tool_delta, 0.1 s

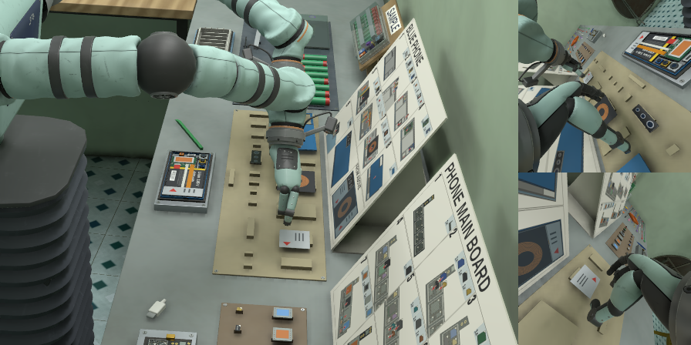R 89 804 1206, -1 100 0, -5 0 -100, 34, tips 13 7 93, 13 72 94, 5 37 62. L 73 788 1438, 0 100 2, 3 -2 100, 81, tips 13 11 103, 18 -89 104, 4 -90 106. Base. Camera 853, 3 52 86, 100 -5 0

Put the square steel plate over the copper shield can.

R508510508500500500501t500500500i500500500m500500500 L500500500t500500500i500501501m500500500 B500500500
